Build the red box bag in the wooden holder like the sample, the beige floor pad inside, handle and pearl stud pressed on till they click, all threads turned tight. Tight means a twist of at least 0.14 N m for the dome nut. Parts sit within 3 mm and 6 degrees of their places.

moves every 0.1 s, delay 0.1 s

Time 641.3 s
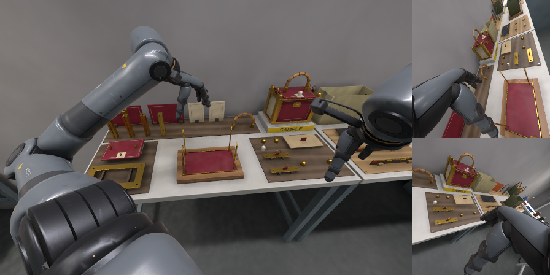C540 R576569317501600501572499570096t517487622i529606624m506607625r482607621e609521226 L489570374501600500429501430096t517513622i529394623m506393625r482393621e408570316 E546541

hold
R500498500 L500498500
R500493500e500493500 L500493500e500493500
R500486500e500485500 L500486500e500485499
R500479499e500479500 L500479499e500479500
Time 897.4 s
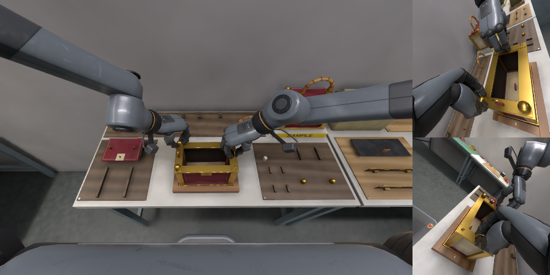C554 R522617322499600501400499500000t516537623i524554625m506552623r486542557e611525287 L477617332499600500424499435011t516466623i525439625m506438624r486457556e415497293 E500555

L500498503t500499500i500501500m500501500
L501497503500494500500t500501500i500499500m500499500
L501493501500483500500t500501500i500499500m500498500e455530491
L499492499500470500500t500501499i500498499m500497499e455535492
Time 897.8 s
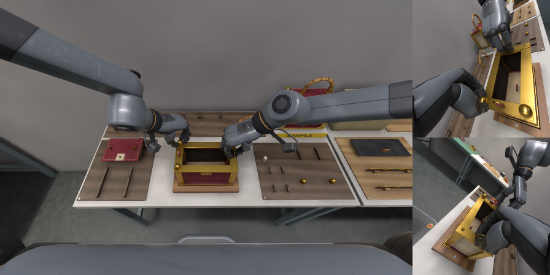C554 R522617322499600501400499500000t517537623i524555625m506552623r486542557e611525287 L477616333498600500429499430015t516469624i525437625m506437625r486457556e413499292 E500555

L498494501500458500500t500502500i500497500m500497500e480527502
L501496501501452500500t500504500i501495500m500497500r500501501e506516516
L503499500501450500500t500504500i500496500r500502504e524509526
L503500499500450500500i500498500r500501505
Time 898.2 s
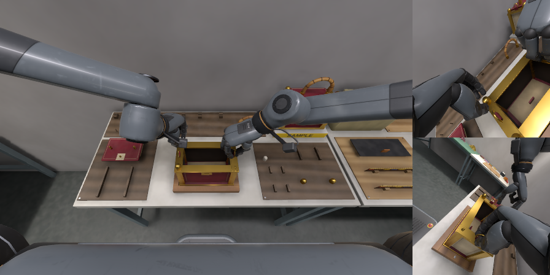C554 R522617322499600501400499500000t516537623i524555625m506552623r486542557e612525287 L477614333500600500483500402021t516471623i525433625m506434624r486457557e403510293 E500555

L502501498499449501500t500502500r500501505
L501502498499449501500r500501505
L502504499500450501500r500501505
L502506500500450501500e534517521
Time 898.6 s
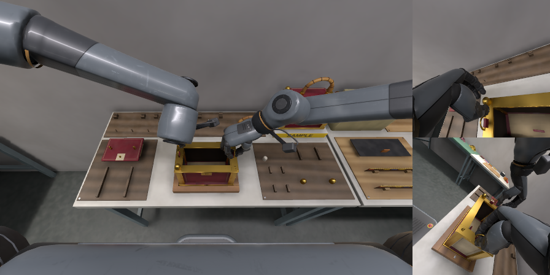C554 R522617322499600501400499500000t516537623i524554625m506552623r486542557e612525287 L478614332501600500555500416024t516473623i525432625m506433624r487459564e417514305 E500555

L501507500499450501500e529519517
L501506500499450500500
L501504501500450500500
L500502501500450500500
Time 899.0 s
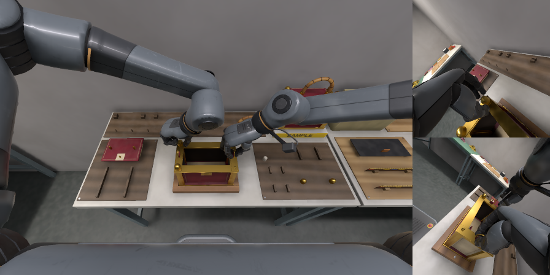C554 R522617322499600501400499500000t516537623i524554625m506552623r486542557e612525287 L478616332500600500597500476024t516473623i525432625m506433624r487459566e428523313 E500555

L500501501500451500500
L500501501500455500500
L500501501500462500500
L500500501500473500500
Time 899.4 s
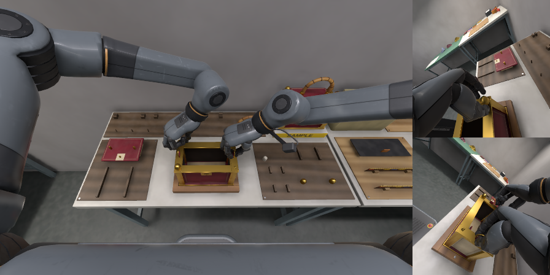C554 R522617322499600501400499500000t516537623i524554625m506552623r486542557e612525287 L478616333500600501590500545024t516473623i525432625m506433624r487459566e430532315 E500555

L500500500500487500500
L500500500
hold
hold
L500501502499502500500t501496500i499506499m500504500
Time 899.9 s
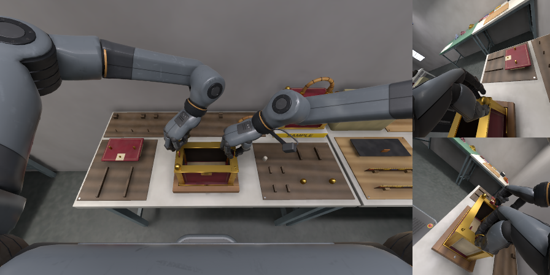C554 R522617322499600501400499500000t516537623i524554625m506552623r486542557e612525287 L478616333500600501580500560024t516473623i525432625m506433624r487459566e429534315 E500555

L501502503
L501501502500502500500i499505500m500504500
L501500501500502500500t500497500i500503500m500504500
L500500500500502500500t500497500i500499500
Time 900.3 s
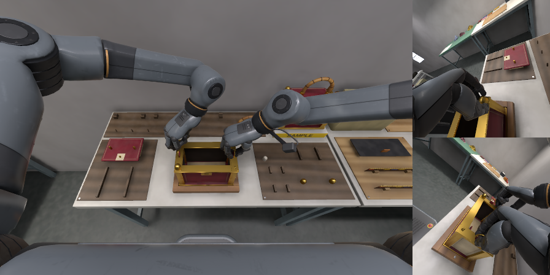C554 R522617322499600501400499500000t516537623i524554625m506552623r486542557e612525287 L478617333500600500581500558016t517470623i525437625m506437624r487459566e429535315 E500555

L501501500500503500500t500495499i500504499m500503499
L501500500500511500500t502482494i499510497m500508496r500500498
L501500500500522500500t502479492i499512496m500510495r500500497
L501500500500535500500t502483494i499510497m500508497e506485499
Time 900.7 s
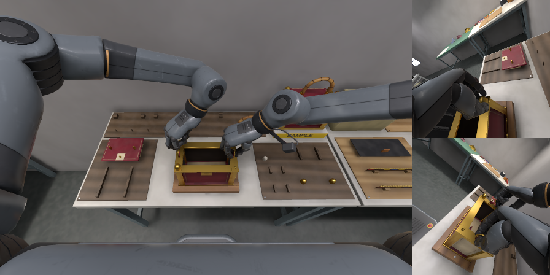C554 R522617322499600501400499500000t516537623i524554625m506552623r486542557e612525287 L478617333500600500586500551012t517467623i525438625m506439624r487459566e430534315 E500555

L500499499500545500500i499511497m500508497r500500497
L500499499501549500500t501483494r500500497
L500499499501550500500t501482493i499512496m500509496
L500499499500550500500r500500497
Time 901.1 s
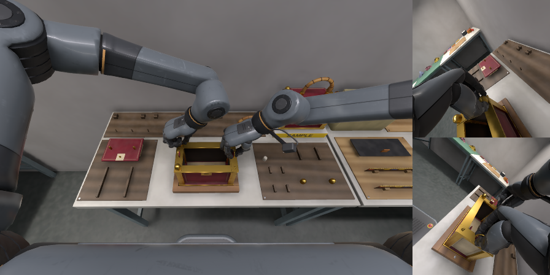C554 R522617322499600501400499500000t516537623i524554625m506552623r486542557e611525287 L478617333500600500600500492011t518466623i525438625m506440624r487459562e430527314 E500555

L500499499500549500500
L499498499500549500500t501484495i499510497m500508497r500499497e479477485
L499498499500550500500
L499499499500550500500t501485495i499509497m500507497r500499498
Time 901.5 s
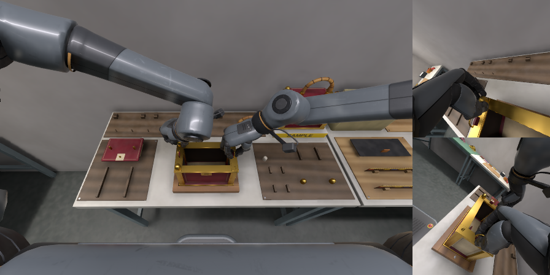C554 R522617322499600501400499500000t516537623i524554625m506552623r486542557e612525287 L478617333500600500568500427011t517467623i525439625m506440624r487459559e423518309 E500555

L499499499500550500500t501486495m500506497r500499499
L499499500500549500500t500488496i499508497m500505497r500499499
L499499500500549500500t500490497i499507498m500505498e468489472
L499499500500550500500t500489497
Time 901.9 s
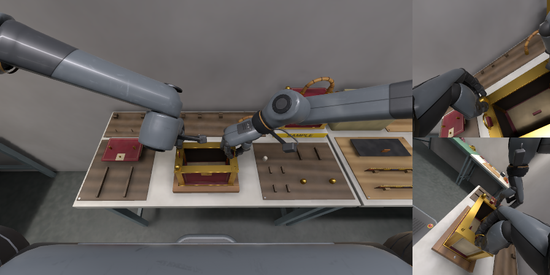C554 R522617322499600501400499500000t516537623i524554625m506552623r486542557e612525287 L478617332499600500500500400011t517467623i525439625m506440624r486458557e409513299 E500555

L499499500499549500500t501487496i499508497
L500499500499539499500t501488496
L501500500499529498500t500489497
L500499501500519499500
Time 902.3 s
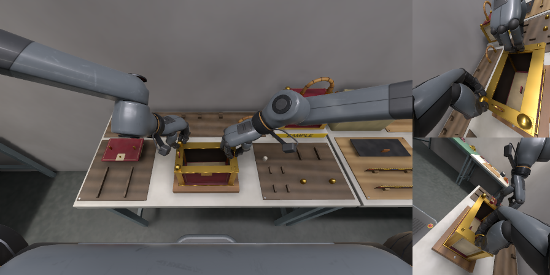C554 R522617322499600501400499500000t516537623i524554625m506552623r486542557e612525287 L477617332498600500436499423011t517466623i525438625m506439625r486457556e404506291 E500555

L500499503m500508497
L500499502t502488496
hold
Lt501493498i500505499m500504498
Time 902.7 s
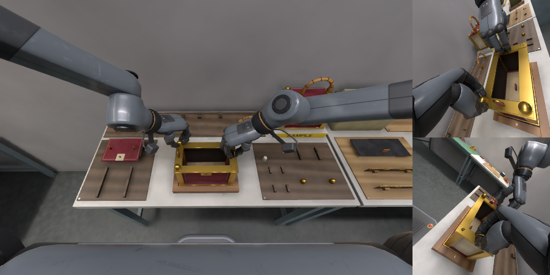C554 R522617322499600501400499500000t516537623i524555625m506552623r486542557e611525287 L477617332499600500424499435012t516467623i525439624m506439625r486457556e415497293 E500555

Lt501492498
Lt501491497i499507498m500505498
Lt501495499i500503499m500503499
L500500502501499500500t500499500i500500499m500501500
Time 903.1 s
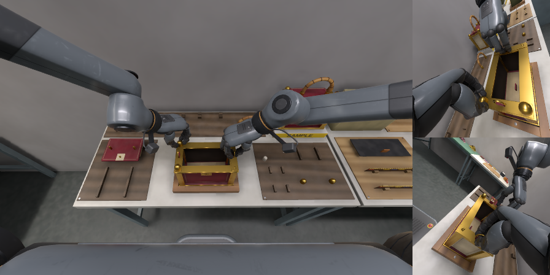C554 R522617322499600501400499500000t516537623i524555625m506552623r486542557e612525287 L477617332499600500424499435012t517467623i525438625m506439625r486457556e415497293 E500555

L502499501500493500500t500501500i500499500m500499500
L501495500500483500500t500501500i500498500m500498500e458532491
L499492500500471500500t500501499i500497500m500497499e468529493
Rt507538479m500484490 L500493501501459500500t500502500i500497500m500497500e488522504
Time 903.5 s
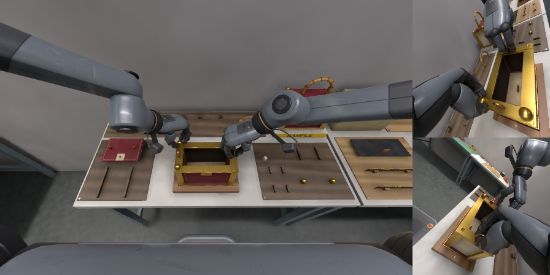C554 R522617322499600501400499500000t516537623i524554625m506552623r486542557e612525287 L478616332499600500432499426016t517469624i525437625m506437625r486457556e404506291 E500555

L502496501501452500500t500504500i500497500m500496500r500501504e509514518
L502498501500449500500r500502506e525509527
L502500500500449500500r500502507
L502501499500449500500i500499500r500501505
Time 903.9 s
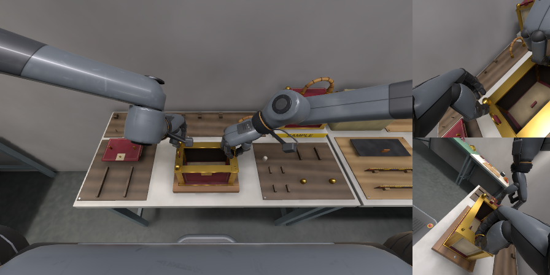C554 R522617322499600501400499500000t516537623i524555625m506552623r486542557e612525287 L478614333500600500493500400022t517472623i525434625m506433625r487459560e405512296 E500555

L502502498499449501500t500501500r500500504
L502504499499449501500e539514525
L502506500499450501500e537513520
L501507500499450500500r500500501e531516516
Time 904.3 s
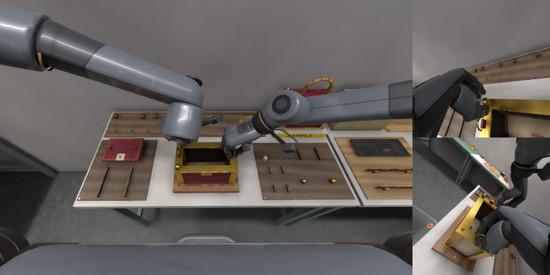C554 R522617322499600501400499500000t516537623i524554625m506552623r486542557e612525287 L478614333500600501563500423024t516473623i525433625m506433625r487460566e420518308 E500555

L501506500500453500500e522517512
L501504500500461501500
L501502500500474501500
L500501501500488500500
